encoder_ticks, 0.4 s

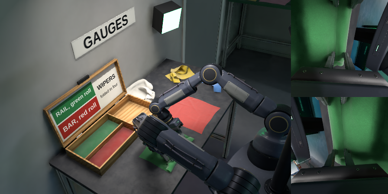R joints -8 72 10 64 -17 90 -66, 444 -58 26, -64 -6 -76, 76 7 -64, 27. L joints 0 68 16 71 -19 86 -56, 433 74 26, -64 -5 -77, -76 -7 64, 28. Torso joints 493. Base. Camera -66 760 1068, 53 -59 -62, -78 -63 -7
1954,2865,2159,2779,1854,3076,1302,27,2043,2824,2232,2856,1831,3024,1409,28,493,0,0,2048

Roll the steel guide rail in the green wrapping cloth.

1943,2801,2155,2866,1821,2948,1322,37,2026,2764,2223,2934,1790,2909,1435,37,493,0,0,2048
